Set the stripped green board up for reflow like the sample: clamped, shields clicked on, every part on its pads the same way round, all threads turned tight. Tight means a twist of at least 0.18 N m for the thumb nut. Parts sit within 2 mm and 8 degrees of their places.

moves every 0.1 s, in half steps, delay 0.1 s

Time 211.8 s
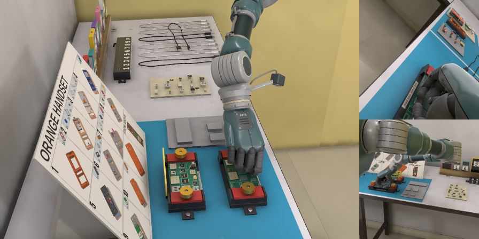C532 R534649430500600499520499402002t518534606i518559608m506543570r490541562l479540556e549575528

Rt500498500i500502500
hold
hold
R503498499t500497501
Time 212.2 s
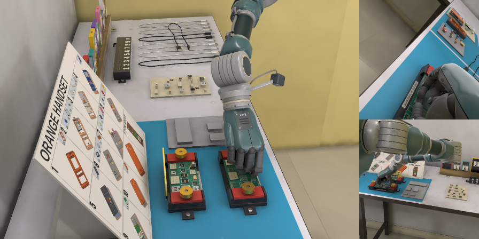C532 R534649431500600499520499402003t518534606i518561608m506543570r490541562l479540556e549575528

R503494499
R503492499t500496501
hold
hold
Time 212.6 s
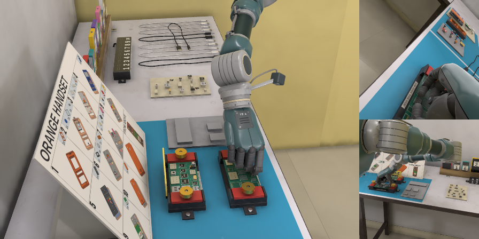C532 R534649431500600499520499402004t519533606i518561608m506543570r490541562l479540556e549574528

R501498498
Rt499498501
Rt498500501i500497500m500500505r500499504l500499503
Rt498503501i500495500
Rt499504500i501495500l500500503
Rt499504500i500494500
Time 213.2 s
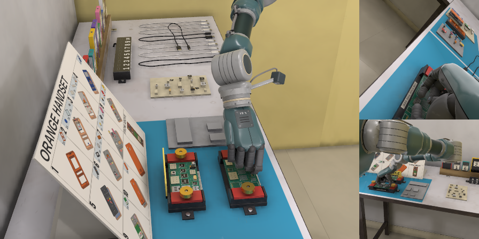C532 R534648431500600499520499402003t518533607i518559608m506543573r490540565l479539558e549574528

Ri501494499
Rt500502499
Rt500502499
Rt500503500
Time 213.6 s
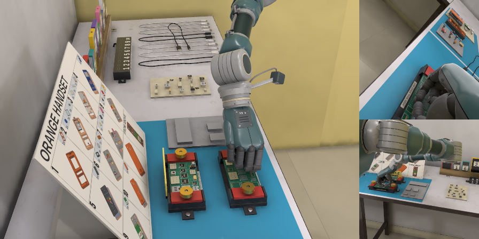C532 R534648431500600499520499402000t517537607i519552608m506543574r490540566l479539560e549574528

R503500499t500504500
R503506499t500504500
R503512499t500500499
R503514497t500502499i500497499m500500498r500500498l500500498
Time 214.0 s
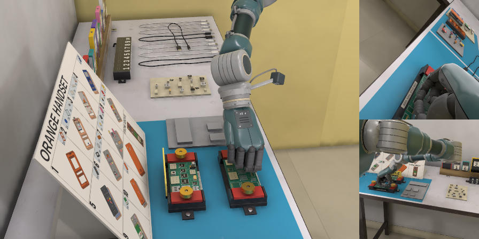C532 R534649431500600499520499402000t517540607i519552608m506543575r490540566l479539560e549574528

R503516499t501503498i501496498m500500497
R503520499t501506497i501494497m500500497r500500497l501500497
R502522501t501508496i501493496m500500497r500500497
R502520501m500500497r500500497l501501497e498502495
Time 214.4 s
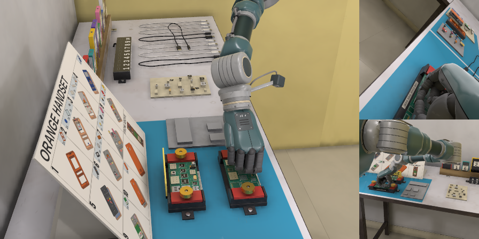C532 R534650430500600498520498402000t517540605i520550606m506543572r490540563l479539557e549575527

Ri500494498m500500497r500500497
Rt501507498m500500497r500500497l500500498
Rm500500497r500501497l500500498
Rm500500497l500500498
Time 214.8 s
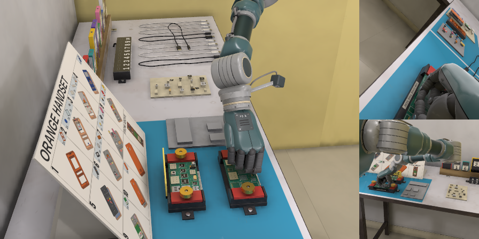C532 R534650430500600498520498402000t517540604i520550605m506543568r490540560l479540554e549575527

R502512501t502506499i501496499m500500499r500500499
R502498501t501501500i500502500m500500502r500500502l500500502
R502484501t501496502i499508502m500500506r500499504l500499506
R503472499t500493502i498510502m500500507
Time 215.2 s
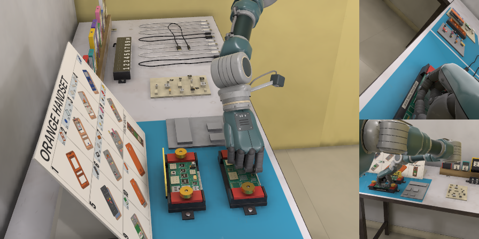C532 R534650430500600499521499402000t517540605i520551606m506543567r490540559l479540554e549575527

R504472500m500500506
R504484500r500500502l500500502
Rt500499500r500500502
Rr500500502
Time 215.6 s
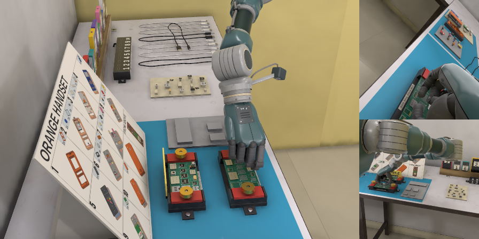C532 R534645431500600499520499402004t517533607i518560608m506543574r490540563l478539559e549572528

Rr500500502
R503496499
R500476504500504500500
R496458520500510500500r500501501
R485458559500528500500
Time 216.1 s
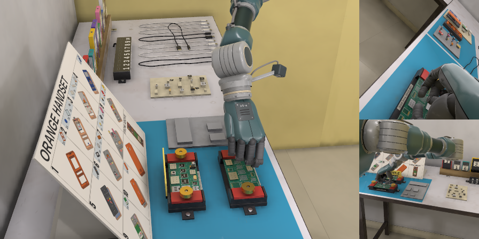C532 R534643431500600499519499402004t517533606i518560608m506543574r490540565l478539560e549572529

R476474598502546501500e553466590
R469488627500558500500e574466605
R467496637500564500500
R465500641500566500500
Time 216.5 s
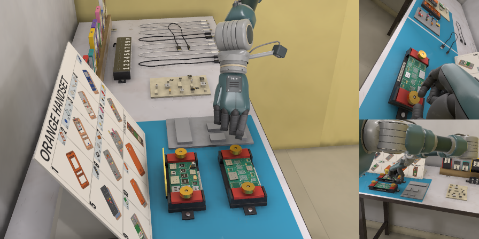C532 R529638452500600499487499401004t517533606i518560608m506543574r491540566l478539560e558565545

R465500641500566500500
R464500640500566500500
R464500640500566500500
R464500640500566500500
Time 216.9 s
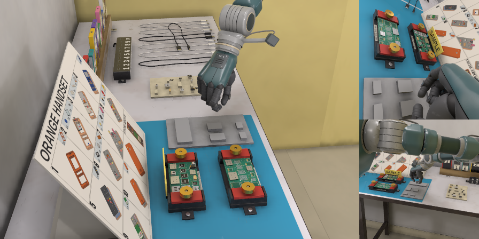C532 R521638480499600499443499418004t517533606i518560608m506543574r491540566l478539560e577561562

R465500641501566498500
R464500640502566501500
R464500640502568501500
R465500641500568500500
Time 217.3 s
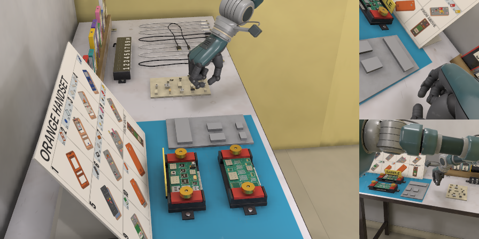C532 R513638509499600499413499451004t517533606i518560608m506543574r491540566l478539560e592557569

R464500639500566500500
R468514623500558500500
R475530600502548501500
R485546559502528501500e483506495
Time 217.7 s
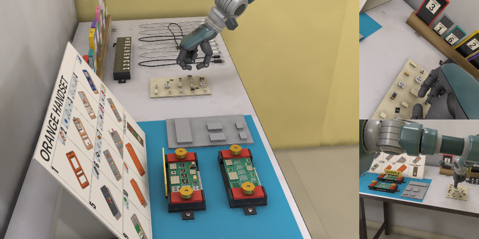C532 R506640536500600499400500493004t517533606i518560608m506543574r491540566l478539560e598555571

R496548520e480514492
R501530498500502500500e487512495
R504514495e494506498
hold
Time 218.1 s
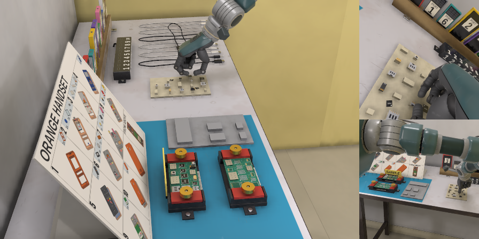C532 R505648541500600499400500502004t517533606i518560608m506543574r490540566l478539560e595557570

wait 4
R503498497
hold
R503498497
hold
hold
hold
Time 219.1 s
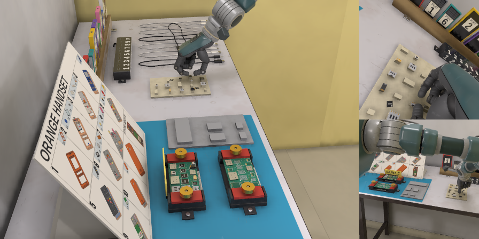C532 R505648541500600500400500502004t517533606i518560608m506543574r490540566l478539560e595557570

R501508498502496501500
R503518499502494501500
R503522497500494500500
R503518497
hold
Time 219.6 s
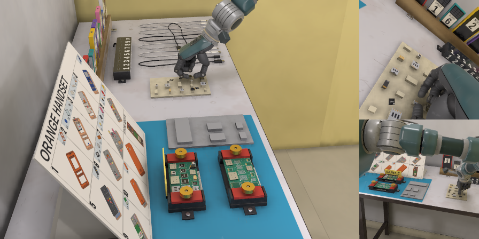C532 R505651541500600500400500499004t517533606i518560608m506543574r490540566l478539560e594557570

R501502498
hold
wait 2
Rt500505500i500495500
hold
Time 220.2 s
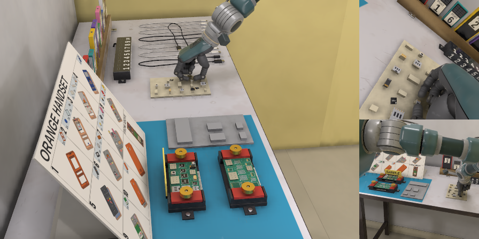C532 R505652541500600500400500498004t517533606i518560608m506543574r490540566l478539560e593558569

Ri500495500
Ri501495500
Rt500497500i500499500
Rt500498499i500499499m500500499r500500499l501500499
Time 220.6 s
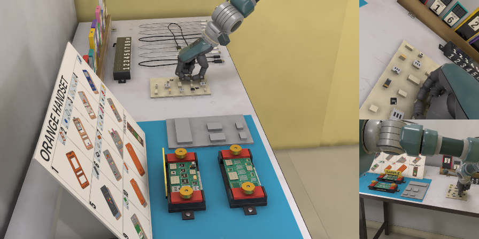C532 R505652541499600500400499498000t517537607i519555609m507543574r490540566l478539560e593558569

Rm500500498r500500498l501500498
Rt500502499i500497499m500500497r500500497
R503494497t500502500i500498500m500500501r500500501l500500501
R503486497i500499500
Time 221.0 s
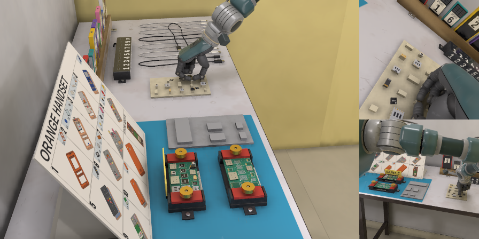C532 R505652541500600500400500498000t517536606i519554608m507543572r491540564l479539558e593558569

R503484499i500499499m500500501r499500501l500500501
Rm500500498r499500498l500500499
Ri501498499l500500498
Ri500498499m500500498r500500498
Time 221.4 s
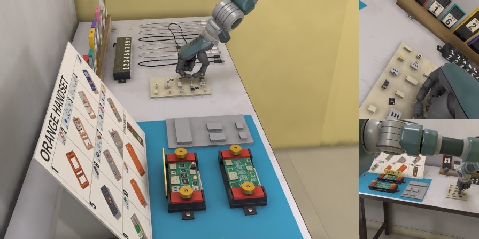C532 R505650541500600500400500498000t517536607i519554608m507543573r490540565l479539559e594557570

hold
R501494496
R503476497
R505454493t501503499m500500499r500501499l500501499
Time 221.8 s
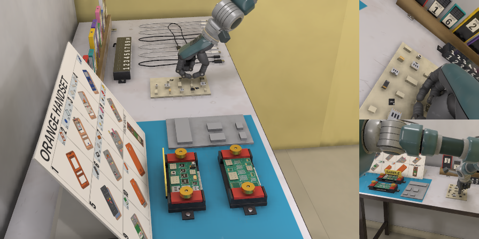C532 R505649541500600500400500498000t517536607i519554608m507543571r490540563l479539558e594557570

R512442464
R523444427
R533464390500498500500
R538486371
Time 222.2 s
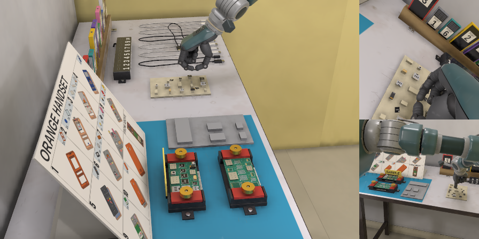C532 R508639532499600500400499498000t517536607i519554608m507543570r490541562l478540557e597555571

R540500361
R541502359e445530476
R543500360e435534468
R540498361e428542459
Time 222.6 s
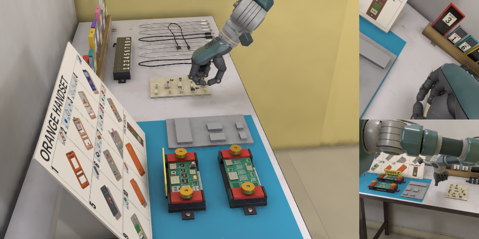C532 R515638505499600500400499498000t517536607i519554608m507543570r490541562l478540557e590559568

R542500362e424550448
R542500362e418554435
R542500362e417558422
R540500361e418560409
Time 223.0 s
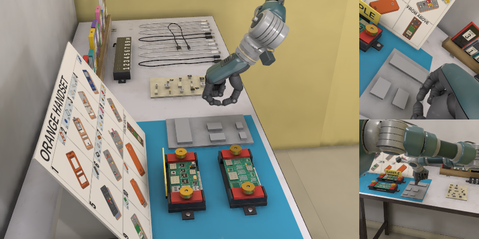C532 R523638477499600500400499497000t517536607i519554608m507543570r490541562l478540557e574569558

R540500361e421558395
R541502364e427556385
R538514377e446554388
R532530397e466552402
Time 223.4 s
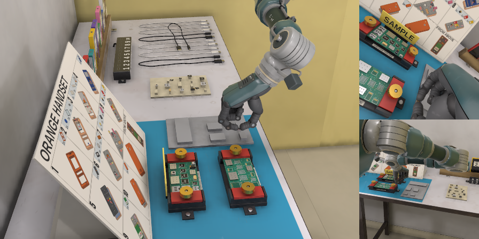C532 R531639450499600500400499497000t517536607i519554608m507543570r490541562l478540557e558581537

R521542435e488540437
R510544470
R502530494
hold
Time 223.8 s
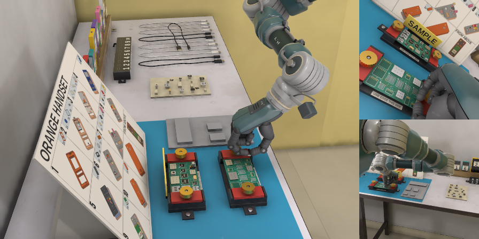C532 R535647438499600500400499497000t517536607i519554608m507543570r490541562l478540557e554589522

hold
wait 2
R503504499
R503510499500498500500
R503510499
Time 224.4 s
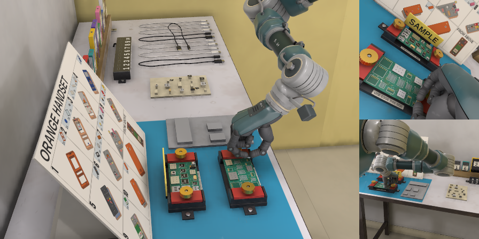C532 R535647438499600500400499497000t517536607i519554608m507543570r490541562l478540557e554590522

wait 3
R503500499
hold
hold
R503500499
hold
R502502501
hold
hold
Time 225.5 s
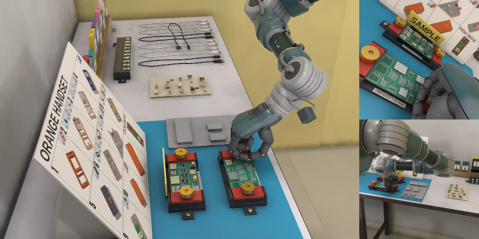C532 R535649439499600500400499496000t517536607i519554608m507543570r490541562l478540557e555590522

Rt500502499i500499500
Rt500501500
Rt500499500i500501500
Rt500498500
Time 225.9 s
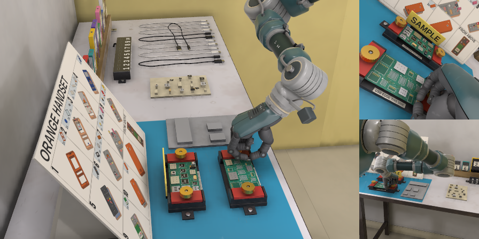C532 R535649439499600500400499496000t517536607i519554608m507543570r490541562l478540557e555590523

Rt500497500i500503500
Rt500499500
R503498499
R503490499t500501500
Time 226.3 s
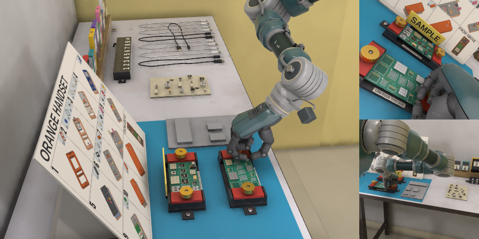C532 R535649439499600500400499496001t517534607i519556608m507543570r490541562l478540557e555590523

R503480499
R503482499i499501500m500500501r500500501l500500501
Rm500500502r500500502
hold
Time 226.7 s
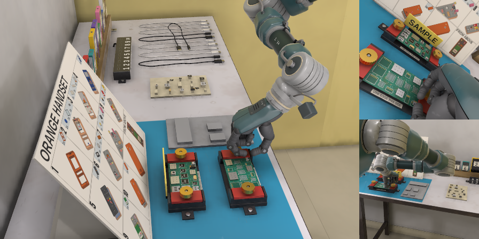C532 R535646439499600500400499496000t517535607i518557608m507543571r490541563l478540557e554590523

Rt500501499m500500502r500500502l500500501
Rm499500502
Rl501500501
R501500498502500501500t500499500i500502500r500499501
R501502498506498500500
R501504498513494501500l500499501
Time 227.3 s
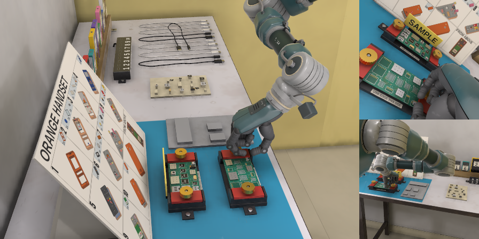C532 R535646439499600501400499496001t517535606i518559608m506543574r490540566l479540559e554590523

R501508496517492500500
R500510496519490501500
R501512498516492502500e487494480
R501512498510494502500
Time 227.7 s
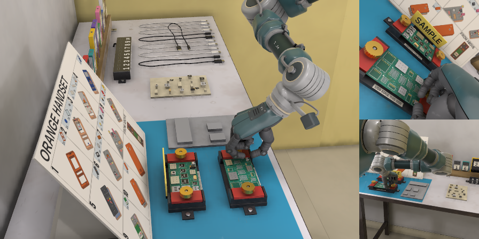C532 R534648439498599512400499491002t517534606i518560608m506543574r490540566l478539559e553589519

R501508498506498500500
hold
R503502499
R503502499m500501501
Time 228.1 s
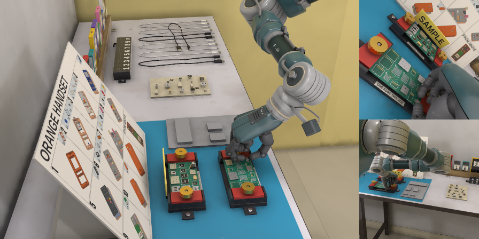C532 R534649439498599516401499489002t517534606i518560608m506543574r490540566l478539560e551589517

hold
hold
R503504499
hold
Rm501500501
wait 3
Rt500502500i500497500m499500501
Rt500504500i500494500m499500500
Rt500504500
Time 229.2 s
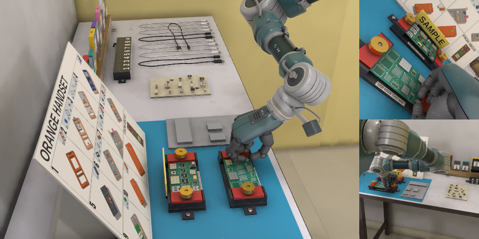C532 R534649439497599516401499489001t517535606i518559608m507543574r490540566l478539560e551589517

Rt500503500i501494499
Rt500499500i500498499
R504504500t500499498m500500499r500500499l501500499
Rm500500498r500501498l501500498
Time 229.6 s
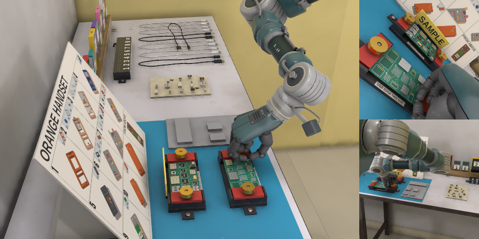C532 R534649439497599515401499489000t517537607i519554608m506543574r490540566l478539559e551589517

Rt500502499i500497499
Rm500500498r500501498l500501498
Rm500500498r500500498
R504502500t500501500m500500498
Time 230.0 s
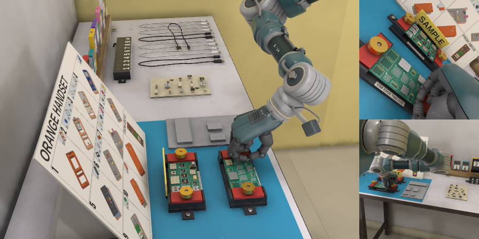C532 R534649439497599515401499489000t517536606i519554609m506544572r490541564l479540557e551589517

R507502499500506500500
R510502497500512500500t501502499
R509502495
hold
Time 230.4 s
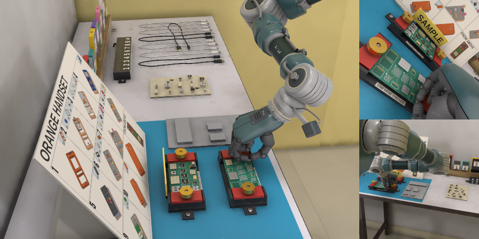C532 R535649439498599516400499494000t518536607i519554608m506544571r490541563l479540557e551590516

R503502499501502498500
hold
hold
hold
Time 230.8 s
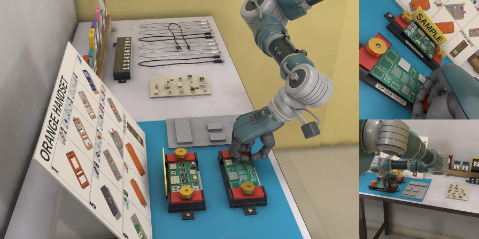C532 R535649439498599516400499495000t518536607i519554608m506544571r490541563l479540557e551591515

Rt500501499i500499499
Ri500499500
Rt500499500i500501500
Rt500498500i500502500
Rt500497500i500503500
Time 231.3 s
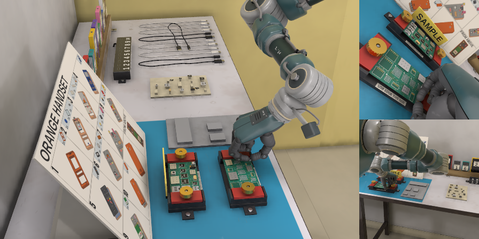C532 R535649439498599516400499495000t518536606i519554608m506544571r490541563l479540557e551591515

Rt500499500
R503502499498500499500t500501500
R503496499496500500500
R503488499492500499500
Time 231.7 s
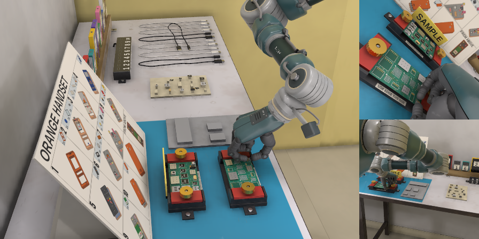C532 R535649439499599515400499495001t518534606i519557609m506544571r490541563l479540557e551591515

R502486501487500499500
R502486501483500500500i499502499m500500502r500500502l500500501
R502490501483500500500t500501500l500500502
R502490501485500500500m500500502r500500502
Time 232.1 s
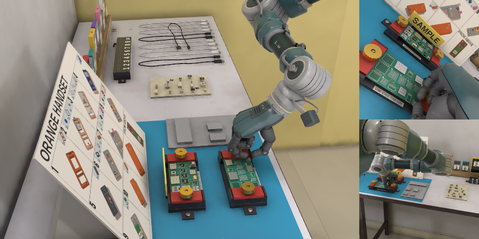C532 R535647439499600506400499495001t518535606i518558608m506544572r490540564l479540557e553590519

R502494501489500500500m500500502r500500502
Rl500499501
hold
hold
